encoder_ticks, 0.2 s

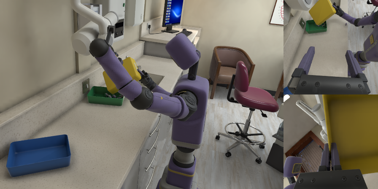R joints 25 31 24 64 -28 76 -32, 407 -332 226, 50 50 71, 77 12 -63, 3. L joints 124 53 -69 56 -38 104 -53, 354 204 444, 12 -87 -47, -99 -6 -15, 68. Torso joints 398. Camera -19 1034 713, 25 -88 -41, -95 -31 8
2330,2396,2321,2778,1729,2918,1690,3,3460,2651,1266,2687,1621,3233,1446,68,398

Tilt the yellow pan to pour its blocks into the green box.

2332,2393,2321,2781,1731,2917,1689,0,3460,2651,1266,2687,1621,3233,1446,68,398
